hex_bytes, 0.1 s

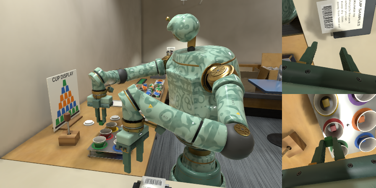R -194 390 902, 0 100 0, 96 0 -27, 19. L -25 386 552, 0 100 0, -53 0 -85, 57. Base. Camera 518, 0 28 96, 100 1 0

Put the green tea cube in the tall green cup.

70284A8187F77FA7B4DC08008008008008008007B5800800800
